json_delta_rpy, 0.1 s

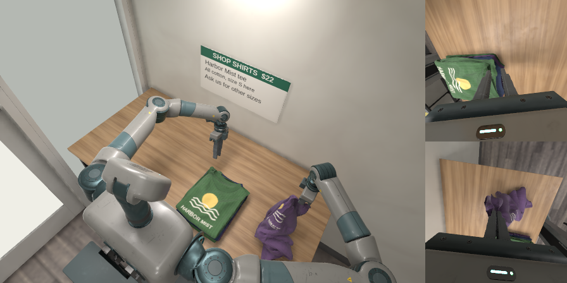R 573 -379 321, 9 0 -100, -100 0 -9, 3. L 656 119 162, -30 -14 -94, 95 1 -31, 28. Base. Camera -66 -299 1319, 53 33 -78, 57 -82 4

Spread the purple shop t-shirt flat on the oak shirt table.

{"right": {"grip": 0.00}}
